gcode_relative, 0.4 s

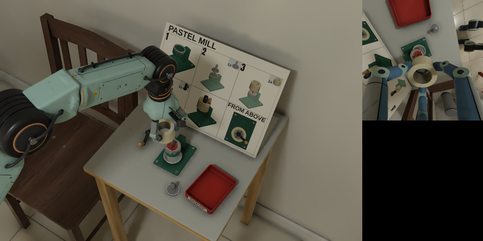R 588 2 173, 4 -1 -100, -81 59 -4, 49, tips 0 -33 146, 28 15 146, -28 16 146. Base. Camera 136 -567 1128, 42 46 -79, 74 -67 0

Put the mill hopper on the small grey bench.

G91 G1 X-35.7 Y16.4 Z-19.3 A2.0 B-0.5 C-38.3 S33.8
M100 (middle) 0.5 1.5 0.0
